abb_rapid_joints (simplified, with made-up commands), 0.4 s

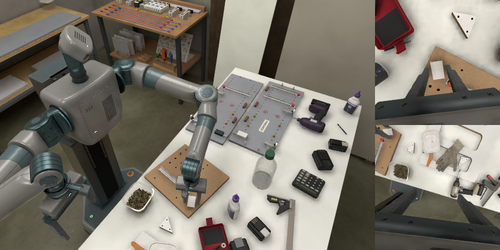R joints 104 71 -70 123 -68 114 -133, 425 -399 1164, 0 0 -100, 18 -98 0, 122. L joints 87 12 -105 88 88 -74 10, 606 -12 843, 0 0 -100, -92 -39 0, 52. Torso joints 711. Base. Camera 939 -532 1971, -39 59 -71, 84 54 -2
T_ROB_R: MoveAbsJ [103.6,71.0,-70.4,122.8,-67.6,114.2,-132.8], v10, fine, tool0;
T_ROB_R: g_MoveTo 121.7;
T_ROB_L: MoveAbsJ [87.3,11.9,-105.3,87.7,87.7,-73.9,9.7], v10, fine, tool0;
T_ROB_L: g_MoveTo 51.7;
Set_torso [711.0];
Set_base [0.0,0.0,0.0];

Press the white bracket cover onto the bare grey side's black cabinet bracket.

T_ROB_L: MoveAbsJ [86.6,11.8,-105.6,87.4,87.0,-73.4,9.7], v30, fine, tool0;
